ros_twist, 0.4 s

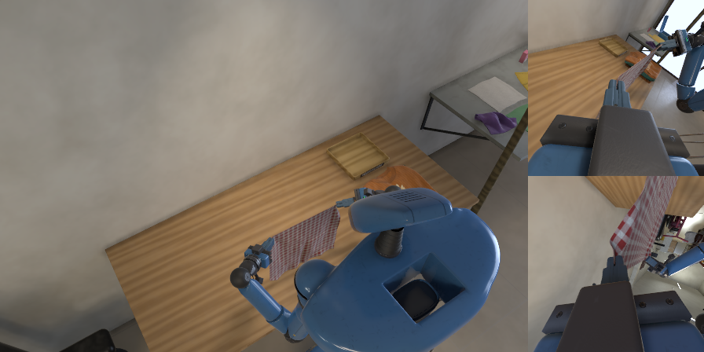R 425 -171 1209, 53 79 -32, -82 37 -44, 2. L 424 172 1209, 45 -85 -27, -84 -51 20, 2. Base. Camera -385 643 2741, 56 -31 -77, -52 -85 -3

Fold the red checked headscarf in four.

right_twist: {linear: {x: 0.004, y: -0.001, z: -0.016}, angular: {x: 0.00, y: 0.01, z: -0.01}}
right_gripper: {position: 0.000}
left_twist: {linear: {x: 0.003, y: 0.000, z: -0.016}, angular: {x: 0.02, y: 0.00, z: 0.02}}
left_gripper: {position: 0.000}
cmd_vel: {linear: {x: 0.000, y: 0.000}, angular: {z: 0.000}}
